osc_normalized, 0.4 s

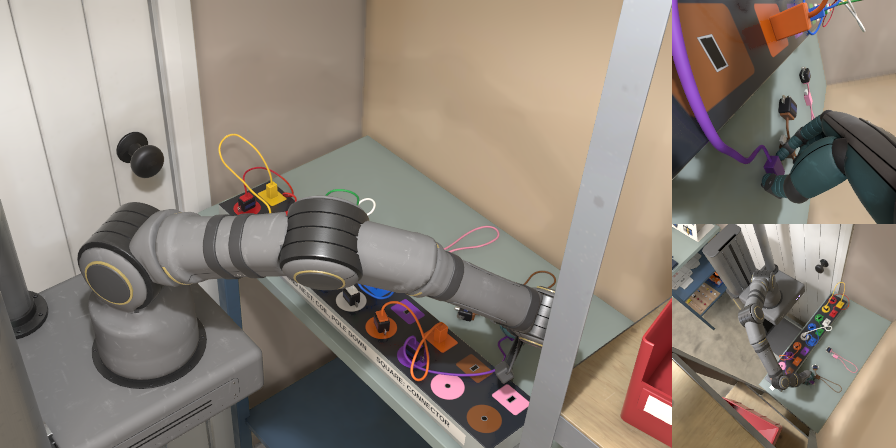R 516 -239 872, 47 -2 -88, 10 99 3, 10, tips 13 23 104, 13 56 105, 5 36 62. Base. Camera -251 -778 1838, 48 59 -65, 78 -62 1

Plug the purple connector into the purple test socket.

[0.000, 0.000, 0.000, 0.000, 0.000, 0.000, 0.86, -0.001, 0.039, -0.003, 0.001, -0.033, 0.000, 0.000, 0.000, 0.000, 0.000, 0.000, 0.000]
